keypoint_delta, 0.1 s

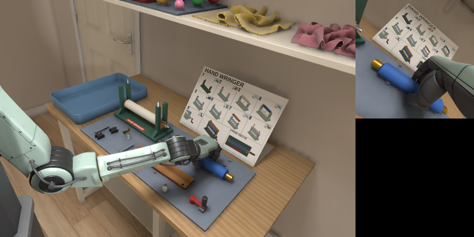R 144 674 721, 22 95 24, 63 -33 70, 35, tips 20 26 148, 27 80 150, 5 80 150, -17 80 146. Base. Camera 713, 3 56 83, 100 -6 0

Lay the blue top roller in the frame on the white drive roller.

R500487500510495511491505489t503533490i499483495m500489497r500495499 B500500500
